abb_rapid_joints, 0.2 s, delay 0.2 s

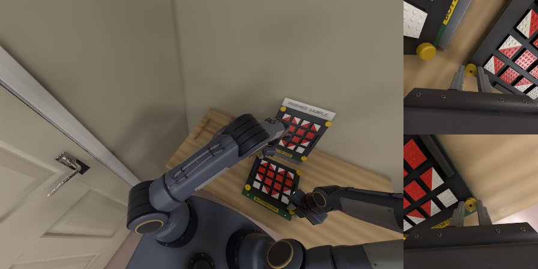R joints 25 20 3 137 -54 25 -118, 281 -300 864, 0 0 -100, -57 -82 0, 24. L joints -48 76 -27 62 13 58 140, 510 -132 864, 0 -1 -100, -94 -35 1, 24. Torso joints 540. Base. Camera 42 25 1546, 56 22 -80, 37 -93 0
T_ROB_R: MoveAbsJ [25.4,20.2,3.2,136.9,-54.3,24.6,-117.7], vmax, fine, tool0;
T_ROB_R: g_MoveTo 23.6;
T_ROB_L: MoveAbsJ [-48.0,75.6,-27.3,62.0,13.1,57.7,139.7], vmax, fine, tool0;
T_ROB_L: g_MoveTo 23.9;
Set_torso [540.5];
Set_base [0.0,0.0,0.0];

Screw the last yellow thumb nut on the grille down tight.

T_ROB_R: MoveAbsJ [21.8,20.2,-0.9,136.7,-51.0,23.7,-99.8], vmax, fine, tool0;
T_ROB_R: g_MoveTo 20.6;
T_ROB_L: MoveAbsJ [-46.0,74.6,-22.9,62.0,7.8,57.5,121.4], vmax, fine, tool0;
T_ROB_L: g_MoveTo 19.9;
